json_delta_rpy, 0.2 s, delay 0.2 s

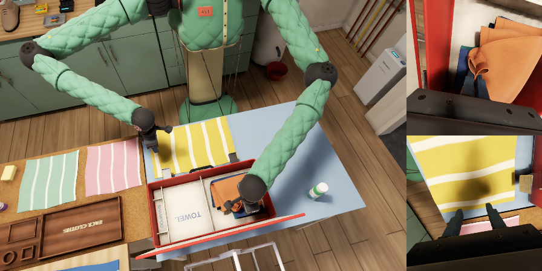R 606 -391 911, 0 0 -100, 100 0 0, 51. L 942 -78 890, 0 0 -100, -100 0 0, 5. Base. Camera 1119 -261 1836, -48 9 -87, 23 97 -3

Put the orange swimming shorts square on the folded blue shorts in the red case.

{"left": {"position": {"x": 0.6, "y": 0.0, "z": -0.2}, "grip": 0.00}}
